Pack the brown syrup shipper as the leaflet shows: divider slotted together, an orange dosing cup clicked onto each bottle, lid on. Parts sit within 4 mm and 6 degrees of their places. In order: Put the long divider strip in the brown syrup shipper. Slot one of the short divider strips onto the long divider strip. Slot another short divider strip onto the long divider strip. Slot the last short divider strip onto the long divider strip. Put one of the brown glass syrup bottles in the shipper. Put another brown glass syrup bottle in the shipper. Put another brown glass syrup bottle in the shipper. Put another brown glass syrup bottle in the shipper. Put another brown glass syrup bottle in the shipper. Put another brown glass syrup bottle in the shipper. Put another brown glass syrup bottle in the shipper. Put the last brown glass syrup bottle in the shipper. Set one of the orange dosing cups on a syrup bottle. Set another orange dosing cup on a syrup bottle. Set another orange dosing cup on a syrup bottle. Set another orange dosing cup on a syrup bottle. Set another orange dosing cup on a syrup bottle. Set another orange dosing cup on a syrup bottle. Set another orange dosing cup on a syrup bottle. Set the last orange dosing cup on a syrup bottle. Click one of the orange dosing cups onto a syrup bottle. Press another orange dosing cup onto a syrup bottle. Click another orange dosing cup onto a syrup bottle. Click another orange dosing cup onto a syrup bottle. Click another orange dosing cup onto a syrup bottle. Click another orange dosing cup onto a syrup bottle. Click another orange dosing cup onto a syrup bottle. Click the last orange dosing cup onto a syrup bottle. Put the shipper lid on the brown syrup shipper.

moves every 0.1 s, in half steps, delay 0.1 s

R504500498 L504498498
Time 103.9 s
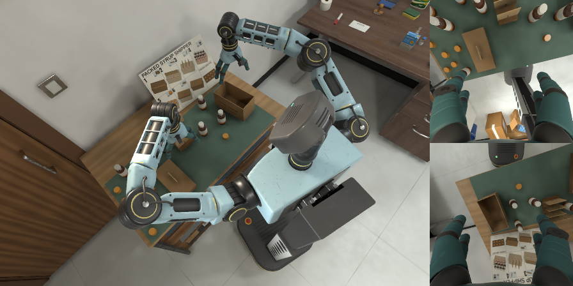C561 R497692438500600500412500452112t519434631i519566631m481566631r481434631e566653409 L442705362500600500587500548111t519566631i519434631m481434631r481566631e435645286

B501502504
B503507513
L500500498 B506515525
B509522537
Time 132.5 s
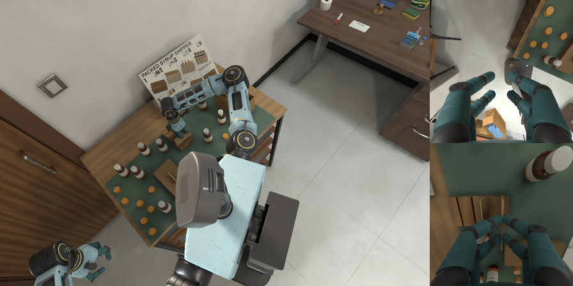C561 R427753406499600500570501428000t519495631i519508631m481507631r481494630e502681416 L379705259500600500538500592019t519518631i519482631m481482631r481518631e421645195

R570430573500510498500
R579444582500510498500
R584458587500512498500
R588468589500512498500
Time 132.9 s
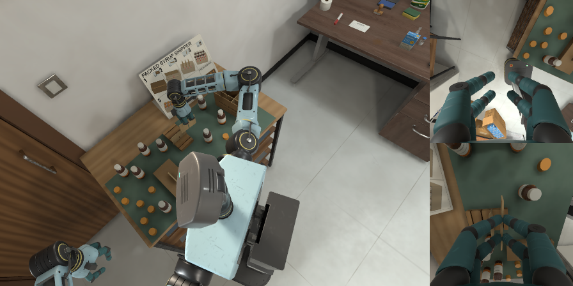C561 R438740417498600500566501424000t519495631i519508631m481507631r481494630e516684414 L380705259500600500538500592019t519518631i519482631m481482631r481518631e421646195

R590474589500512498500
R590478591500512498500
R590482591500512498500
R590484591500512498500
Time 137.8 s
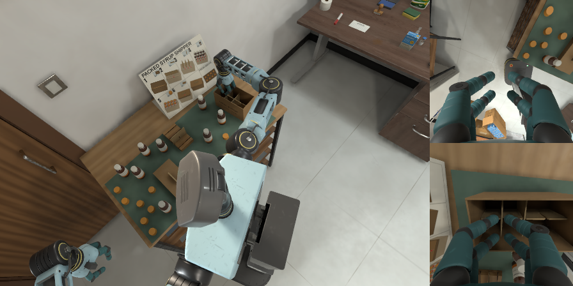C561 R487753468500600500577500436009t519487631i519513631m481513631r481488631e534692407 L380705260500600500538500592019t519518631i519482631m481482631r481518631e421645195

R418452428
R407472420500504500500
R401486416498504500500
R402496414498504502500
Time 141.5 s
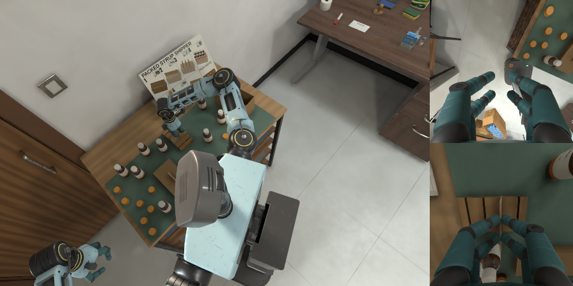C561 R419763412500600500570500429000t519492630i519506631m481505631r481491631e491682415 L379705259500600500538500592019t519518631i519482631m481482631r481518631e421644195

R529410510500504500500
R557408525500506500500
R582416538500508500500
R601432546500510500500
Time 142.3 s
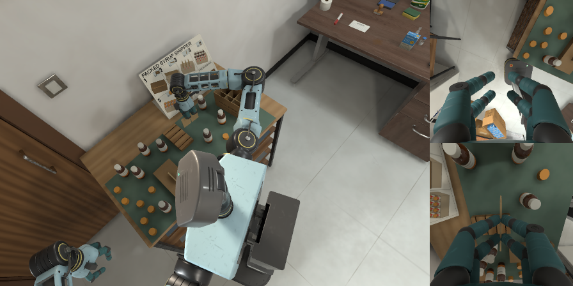C561 R445737424498600500563501423000t519492630i519506631m481505631r481492630e524686412 L380705259500600500538500592019t519518631i519482631m481482631r481518631e421644195

R622480555500512496500e579552463
R624482555500512496500e569548460
R624486555500512498500e564540457
R624488555500512498500e562518457
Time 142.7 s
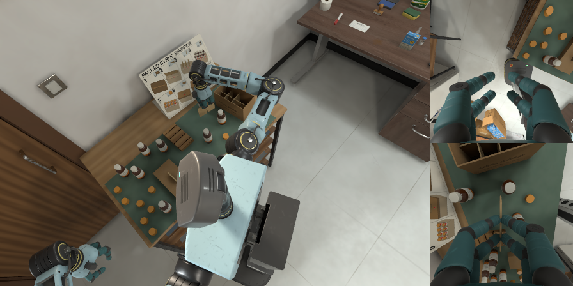C561 R464734433499600500558501418000t519492630i519506631m481505631r481492630e535693406 L380705260500600500538500592019t519518631i519482631m481482631r481518631e421645195

R624490557500512498500e557498459
R624492557500512496500e553476462
R622494555500512496500e549466464
R611498550500510496500e540458469
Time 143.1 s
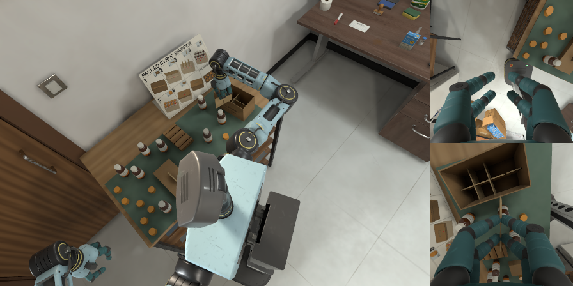C561 R486732443498600499552500414000t519492630i519506631m481505631r481492630e546695398 L380705260500600500538500592019t519518631i519482631m481482631r481518631e421645195

R594500542502510498500e532470472
R567508530
R544512519502504498500
R523510509
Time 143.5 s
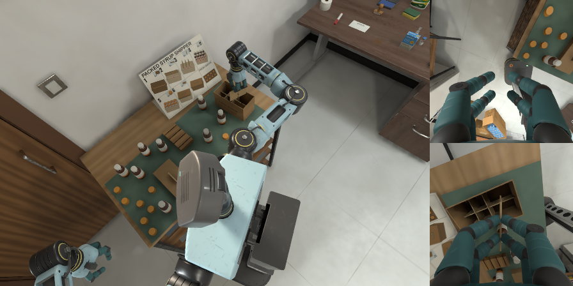C561 R504733452499600500546500411000t519492630i519506631m481505631r481492630e552690393 L380705260500600500538500592019t519518631i519482631m481482631r481518631e421644195

R510504501
hold
hold
hold
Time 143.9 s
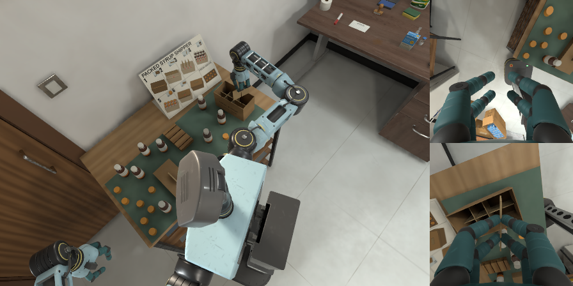C561 R506734452500600500546500411000t519492630i519506631m481505631r481492630e553689393 L380705260500600500538500592019t519518631i519482631m481482631r481518631e421644195

R500518498498498500500
R500536496496494498500
R500552498498490498500
R500556498500486500500
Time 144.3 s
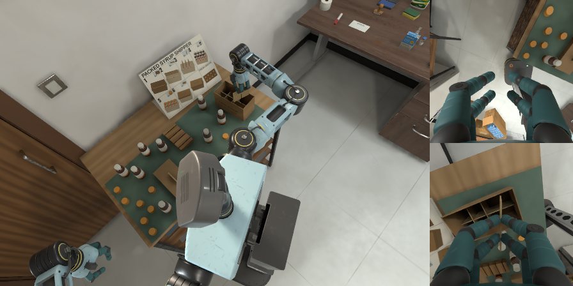C561 R506739452501600498549498413000t519492630i519506631m481505631r481492630e552689393 L380705260500600500538500592019t519518631i519482631m481482631r481518631e421644195

R500552498500478500500
R502544496500468500500e502508496
R502542496500460500500e498510502
R502542496502460500500
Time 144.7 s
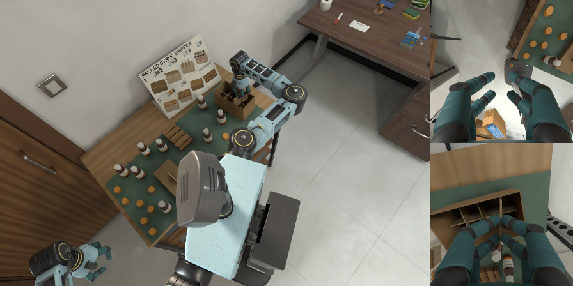C561 R506747452501600498561498421000t519492630i519506631m481505631r481492630e552690393 L380705260500600500538500592019t519518631i519482631m481482631r481518631e421645195

R502538498502466500500
R502532498500474500500
R500530498500484500500
R500532498
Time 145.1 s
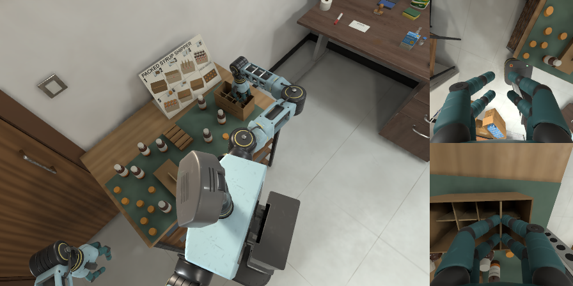C561 R506755452502600498576497435000t519492630i519506631m481505631r481492630e552690393 L380705260500600500538500592019t519518631i519482631m481482631r481518631e421645195

R502538498
R502540498
R500538496
R500532496e498508502
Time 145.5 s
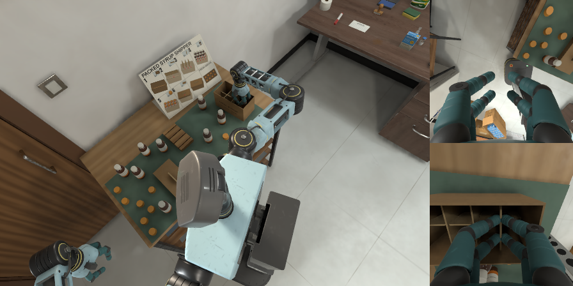C561 R506762452502600498577497436000t519492630i519506631m481505631r481492630e551690394 L380705260500600500538500592019t519518631i519482631m481482631r481518631e421645195

R502520496
R502508498
hold
hold
R500498500t500505498i500491496m500491496r500509496
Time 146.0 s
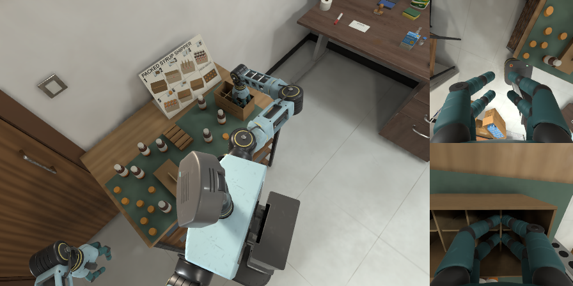C561 R506765452502600499577498436000t519492630i519506631m481505631r481492630e551691394 L380705260500600500538500592019t519518631i519482631m481482631r481518631e421645195

R498498500t500501500i500501500m500500499r500501500
R498498500t500498500i500502500m500502500r500498500
Rt500497500i500503500m500503500r500497500
hold
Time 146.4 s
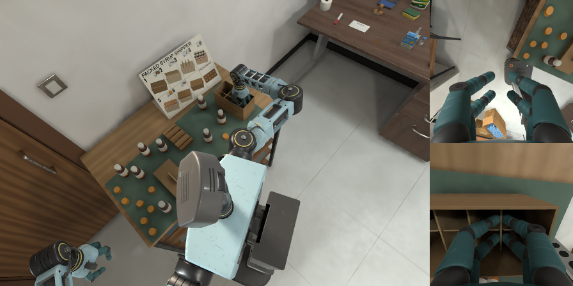C561 R506765453502600499577498436002t519490630i519509631m481508631r481490631e551691395 L380705260500600500538500592019t519518631i519482631m481482631r481518631e421645195

R500494498
R502472498i500503500m500504500
R502444498t500499500
R500416496500500502500e509494491
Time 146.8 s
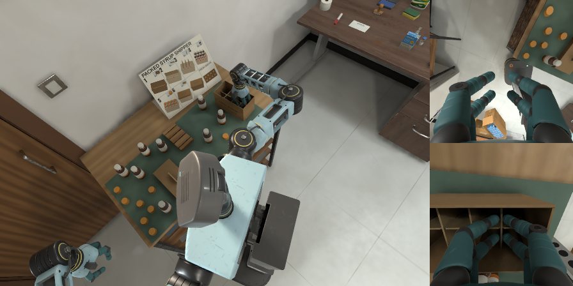C561 R506763453502600499577498436006t519489630i519511631m481510631r481488630e551691395 L380705260500600500538500592019t519518631i519482631m481482631r481518631e421645195

R493402493t500493501i500507500m500507500r500494501e507496493
R466402482500500502500e500496500
R435412468e488496513
R409432457502500500500r500497500e477496523
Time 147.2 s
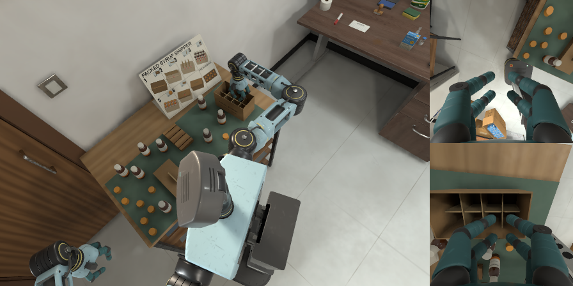C561 R502746451501600499577499436017t519483631i519516631m481516631r481484631e552690393 L380705260500600500538500592019t519518631i519482631m481482631r481518631e421645195

R393452449
R386468446
R382480443
R382486441
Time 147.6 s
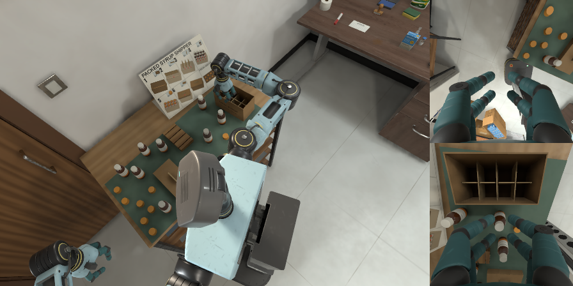C561 R483738443501600501577500436020t519482631i519518631m481518631r481482631e547689399 L379705260500600500538500592019t519518631i519482631m481482631r481518631e421644195

R382490441
R384494442
R382498441
R382500443500502504500
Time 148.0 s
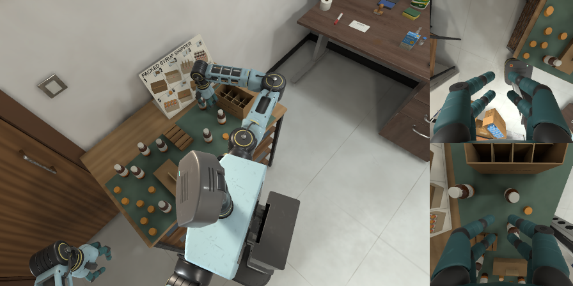C561 R459736432502600500577499436020t519482631i519518631m481518631r481482631e531686409 L380705260500600500538500592019t519518631i519482631m481482631r481518631e421644195

R382502443
R382504443
R384506444
R382506443
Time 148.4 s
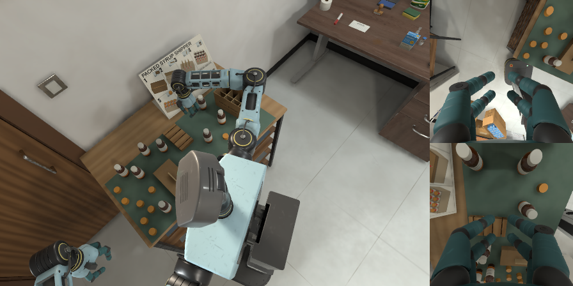C561 R437737422501600500576500435020t519482631i519518631m481518631r481482631e513684415 L379705260500600500538500592019t519518631i519482631m481482631r481518631e421644195

R382508443
R382508443e380490496
R384508444e383490488
R384508444e380490477
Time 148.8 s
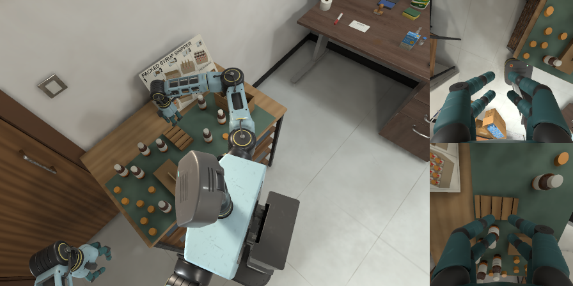C561 R418739414501600500576499435020t519482631i519518631m481518631r481482631e497684416 L379705260500600500538500592019t519518631i519482631m481482631r481518631e421645195

R384508444
R382510443
R384512444
R384514446
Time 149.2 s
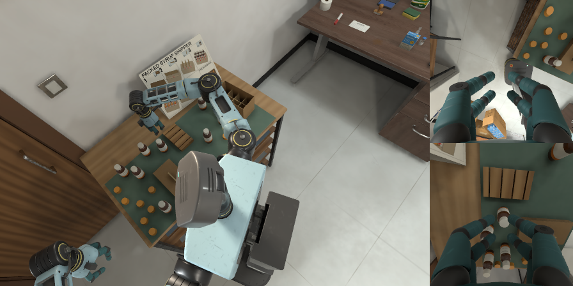C561 R396741404501600500576499435020t519482631i519518631m481518631r481482631e475682411 L379705259500600500538500592019t519518631i519482631m481482631r481518631e421645195

R389516448
R401516454
R418518460
R443518471
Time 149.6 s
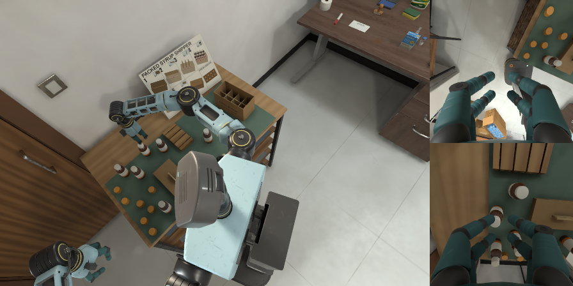C561 R377744395501600499576499435020t519482631i519518631m481518631r481482631e455684398 L379705259500600500538500592019t519518631i519482631m481482631r481518631e421645195

R464516484502502502500
R485512494
R496506500
hold
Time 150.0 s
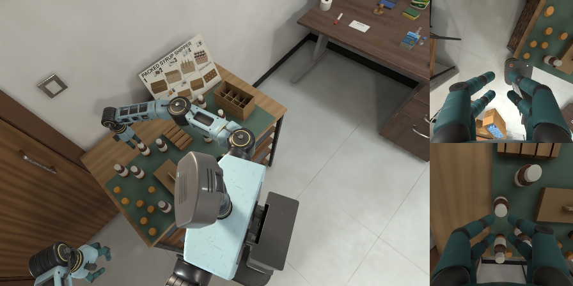C561 R370747392501600500576499435020t519482631i519518631m481518631r481482631e447686389 L379705259500600500538500592019t519518631i519482631m481482631r481518631e421645195

hold
hold
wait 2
R504498502
hold
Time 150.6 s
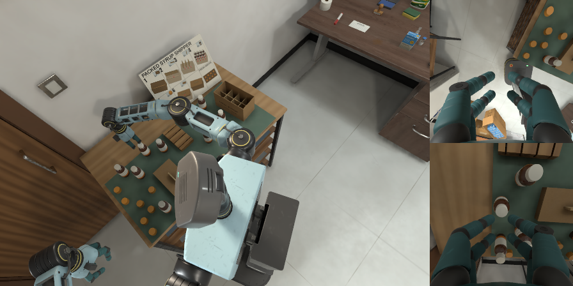C561 R370747392500600500576500435020t519482631i519518631m481518631r481482631e447686389 L379705259500600500538500592019t519518631i519482631m481482631r481518631e421645195

hold
hold
R513516508
R520536517500498502500
R520550517
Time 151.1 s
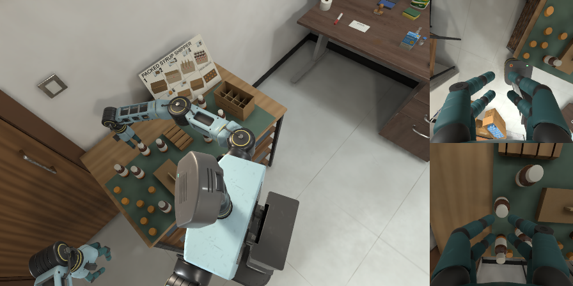C561 R371748393500600500576500435020t519482631i519518631m481518631r481482631e448687390 L379705259500600500538500592019t519518631i519482631m481482631r481518631e421645195

R515552512t500506500i500495500m500495500r500505500
R509544505
R506532503m500495500r500505500
R502518500t500506500i500495500m500495500r500505500
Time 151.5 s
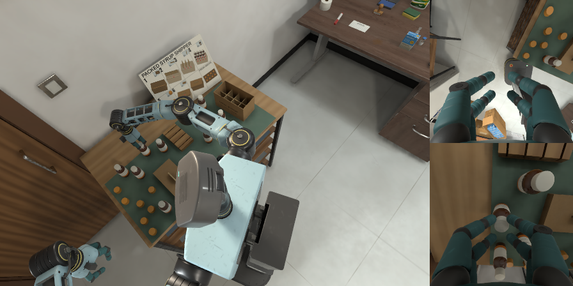C561 R373756395500600500576500435013t519486631i519515631m481515631r481485631e449691391 L379705259500600500538500592019t519518631i519482631m481482631r481518631e421645195

R502506498t500506500i500495500m500495500r500505500
Rt500506500i500495500m500495500r500505500
Rt500505500i500495500m500495500r500505500
Ri500495500m500494500r500505500
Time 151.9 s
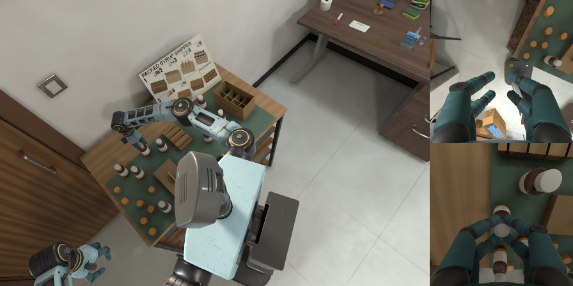C561 R373759395500600500576500435002t519492632i519510631m481510631r481490631e449692391 L379705259500600500538500592019t519518631i519482631m481482631r481518631e421645195

Ri500495500r500500499
Rt500506497i500493497m500492497r500508497
Rt500510495i500487494m500486493r500514494
Rt500513493i500483490m500482490r500519491
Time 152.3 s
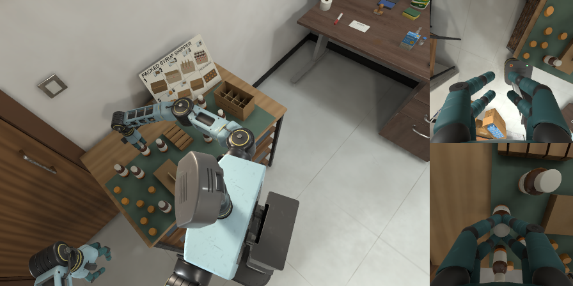C561 R373759395500600500576500435000t519494632i519508632m481507632r481491631e449692391 L379705259500600500538500592019t519518631i519482631m481482631r481518631e421645195

Ri500483491
Rr500516492
R504494500i500484492
R506470501
